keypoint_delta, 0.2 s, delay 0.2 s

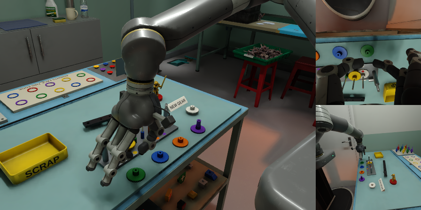R -46 415 486, -7 100 -6, -72 -9 -69, 20, tips 0 -23 158, 30 105 171, 0 21 160, -30 105 171. Base. Camera 493, 1 49 87, 100 -3 0

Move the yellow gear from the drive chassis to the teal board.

R489469535510501492480501534t500500500i500519486m500501500r500518487 B500500500
